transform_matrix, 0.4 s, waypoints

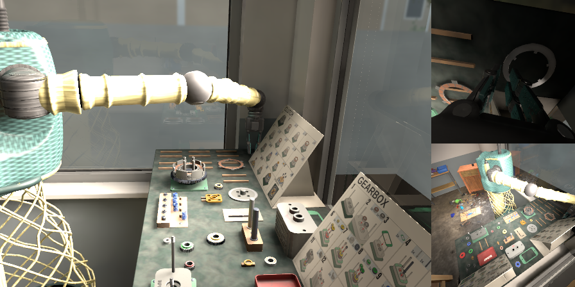R 979 -168 38, -13 -16 -98, 80 -60 0, 21. Base. Camera -70 -1436 640, 52 79 -33, 84 -54 3
matrix: 0.583 0.803 -0.125 0.979 0.786 -0.596 -0.160 -0.168 -0.203 -0.005 -0.979 0.038; gripper: 0.021
base: 0.000 0.000 0.000

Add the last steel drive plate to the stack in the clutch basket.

matrix: 0.583 0.803 -0.125 0.980 0.787 -0.596 -0.160 -0.167 -0.203 -0.005 -0.979 0.019
